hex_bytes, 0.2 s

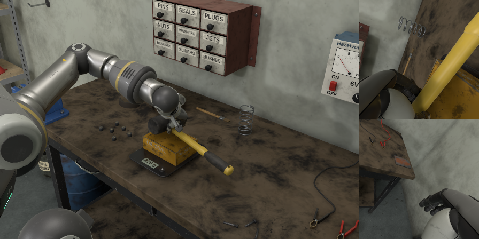R -32 477 275, 0 100 0, 100 0 6, 81, tips 13 -10 103, 18 89 104, 3 90 105, -11 90 102, -24 88 86. L -24 630 1003, -35 90 27, -70 -6 -71, 11, tips 12 -28 104, 19 -51 104, 6 -54 105, -8 -35 47, -18 -35 43. Camera 728, 0 51 86, 100 0 0

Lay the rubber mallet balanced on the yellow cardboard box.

80080080080080080000080080080080080080080080080080080080080080080082284086D800800800FFF800800800800800800800800800800800800800800800
